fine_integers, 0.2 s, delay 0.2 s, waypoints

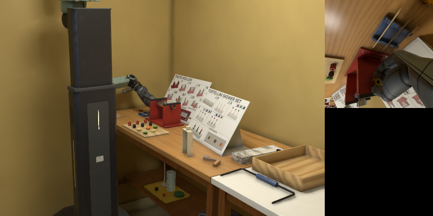R 12 -498 955, -100 8 -1, -4 -56 -83, 19, tips 19 36 148, 31 74 149, 7 74 149, -13 51 67. Base. Camera -2118 967 1523, 79 -57 -23, -59 -81 1
1164,-49840,95524,-16512,-7959,15696,1914,1944,3612,14803,3143,7434,14947,726,7438,14918,-1333,5144,6712,0,0,0

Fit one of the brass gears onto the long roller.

575,-49715,95528,-16480,-7963,15746,427,2387,7215,13294,2828,5688,14308,670,5521,13975,-1328,5060,6768,-9,0,-5
